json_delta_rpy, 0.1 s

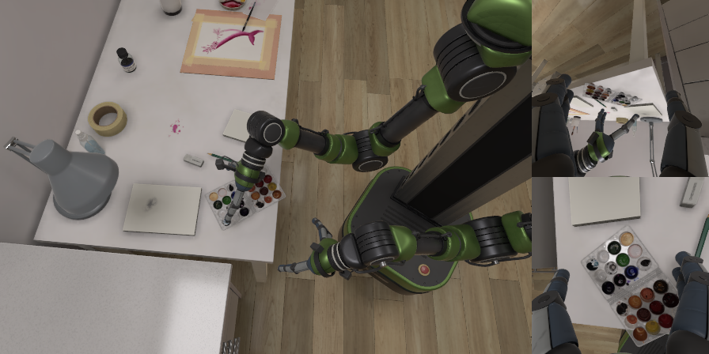R 489 -559 72, 35 -29 -89, -82 -56 -14, 126, tips 0 -81 142, 12 80 143, -12 80 143. L 505 -310 97, -9 -55 -83, 100 -8 -5, 126, tips 0 75 146, 12 -74 147, -12 -75 146. Camera 709 -269 982, -32 -24 -92, -59 81 -1

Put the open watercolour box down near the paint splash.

{"right": {"position": {"x": -2.6, "y": 3.2, "z": -2.0}, "rotation": {"roll": -2.4, "pitch": -0.6, "yaw": 4.7}}, "left": {"position": {"x": 1.1, "y": 3.7, "z": 0.0}}}
